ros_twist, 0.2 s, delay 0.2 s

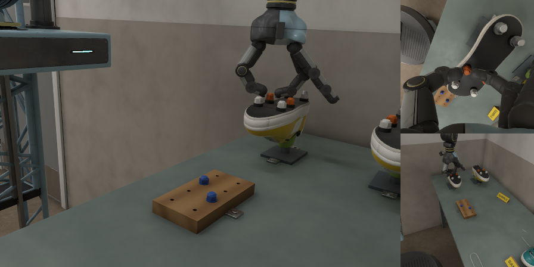R 548 347 953, 0 1 -100, 91 42 0, 15, tips 0 -21 158, 30 124 157, 0 18 160, -30 123 158. Camera 819 -349 1083, -52 80 -30, 83 55 6

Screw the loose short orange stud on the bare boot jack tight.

twist: {linear: {x: -0.002, y: -0.002, z: 0.000}, angular: {x: 0.00, y: 0.00, z: -0.66}}
gripper: {position: 0.000}
thumb: {thumb_x: 0.000, thumb_y: -0.006, thumb_z: -0.002}
index: {index_x: 0.000, index_y: 0.000, index_z: 0.000}
middle: {middle_x: 0.000, middle_y: -0.011, middle_z: 0.000}
ring: {ring_x: 0.000, ring_y: 0.000, ring_z: 0.000}
